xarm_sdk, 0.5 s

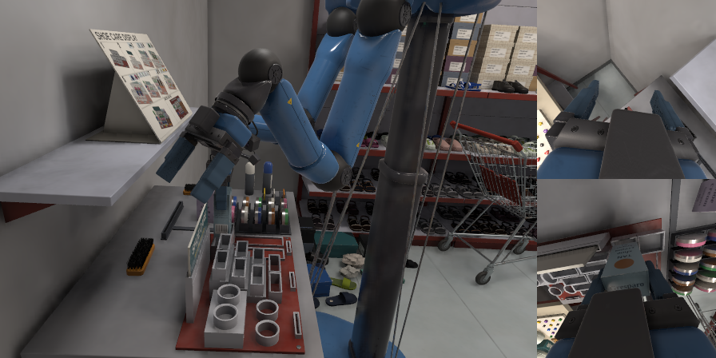R 438 148 1001, 0 1 -100, 0 -100 -1, 65. L 455 565 1216, 50 46 -73, 68 -73 0, 94. Base. Camera 337 1088 1421, -3 -94 -35, -100 1 5
right.set_servo_cartesian([437.5, 148.0, 1001.5, -179.6, -0.1, -0.1])
right.set_gripper_position(590)
left.set_servo_cartesian([454.8, 565.4, 1215.8, 179.8, -42.8, 42.9])
left.set_gripper_position(850)
base.move(0.0, 0.0, 0.0)

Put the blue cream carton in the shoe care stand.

right.set_servo_cartesian([439.3, 151.4, 981.3, -179.6, 0.2, -0.1])
right.set_gripper_position(562)
left.set_servo_cartesian([454.4, 564.2, 1216.5, 179.8, -42.9, 42.9])
